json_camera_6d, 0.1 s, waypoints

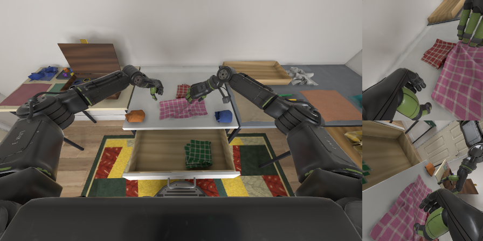R 80 -112 685, -7 26 96, -98 16 -11, 36, tips 15 21 124, 21 73 126, 4 72 125, -13 73 121, -27 75 109. L -136 -146 712, 4 59 80, -43 74 -52, 36, tips 15 -22 124, 21 -72 125, 4 -73 126, -12 -73 121, -27 -75 109. Base. Head 0 55. Camera 1362, 0 -57 -82
{"right": {"position": [0.080, -0.112, 0.685], "rotation": [0.186, 0.953, -0.240, -0.980, 0.163, -0.110], "gripper": 0.036, "thumb": [0.015, 0.021, 0.124], "index": [0.021, 0.073, 0.126], "middle": [0.004, 0.072, 0.125], "ring": [-0.013, 0.073, 0.121], "little": [-0.027, 0.075, 0.109]}, "left": {"position": [-0.136, -0.146, 0.712], "rotation": [0.902, 0.323, -0.288, -0.430, 0.738, -0.519], "gripper": 0.036, "thumb": [0.015, -0.022, 0.124], "index": [0.021, -0.072, 0.125], "middle": [0.004, -0.073, 0.126], "ring": [-0.012, -0.073, 0.121], "little": [-0.027, -0.075, 0.109]}, "base": [0.000, 0.000, 0.000], "head": [-0.002, 0.961]}

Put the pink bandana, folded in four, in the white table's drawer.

{"right": {"position": [0.050, -0.093, 0.675], "rotation": [0.183, 0.952, -0.246, -0.981, 0.160, -0.112], "gripper": 0.035, "thumb": [0.015, 0.021, 0.124], "index": [0.021, 0.073, 0.126], "middle": [0.004, 0.072, 0.125], "ring": [-0.013, 0.073, 0.121], "little": [-0.027, 0.075, 0.109]}, "left": {"position": [-0.136, -0.146, 0.714], "rotation": [0.747, 0.513, -0.423, -0.664, 0.616, -0.424], "gripper": 0.035, "thumb": [0.015, -0.022, 0.124], "index": [0.021, -0.073, 0.125], "middle": [0.004, -0.073, 0.125], "ring": [-0.012, -0.073, 0.121], "little": [-0.027, -0.075, 0.109]}, "base": [0.000, 0.000, 0.000], "head": [-0.004, 0.961]}
